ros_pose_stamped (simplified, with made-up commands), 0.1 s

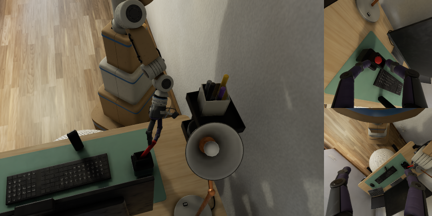R 284 17 719, 0 0 -100, 0 100 0, 126, tips 0 -74 146, 0 74 147. L 476 468 189, 66 23 -72, 74 -7 66, 35, tips 0 26 146, 0 -25 147. Camera 882 698 1106, -50 -25 -83, -50 86 4
right_pose: {position: {x: 0.2839, y: 0.0171, z: 0.7190}, orientation: {x: 0.000, y: -1.000, z: 0.001, w: 0.001}}
right_gripper: {position: 0.1261}
right_thumb: {thumb_x: 0.0000, thumb_y: -0.0744, thumb_z: 0.1461}
right_index: {index_x: 0.0000, index_y: 0.0736, index_z: 0.1467}
left_pose: {position: {x: 0.4761, y: 0.4676, z: 0.1885}, orientation: {x: 0.648, y: 0.662, z: 0.336, w: 0.169}}
left_gripper: {position: 0.0349}
left_thumb: {thumb_x: 0.0000, thumb_y: 0.0264, thumb_z: 0.1461}
left_index: {index_x: 0.0000, index_y: -0.0251, index_z: 0.1470}

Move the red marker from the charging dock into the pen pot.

right_pose: {position: {x: 0.2839, y: 0.0171, z: 0.7191}, orientation: {x: 0.000, y: -1.000, z: 0.000, w: 0.000}}
left_pose: {position: {x: 0.4795, y: 0.4724, z: 0.1871}, orientation: {x: 0.648, y: 0.662, z: 0.336, w: 0.169}}
left_gripper: {position: 0.0220}
left_thumb: {thumb_x: 0.0000, thumb_y: 0.0227, thumb_z: 0.1451}
left_index: {index_x: 0.0000, index_y: -0.0192, index_z: 0.1451}
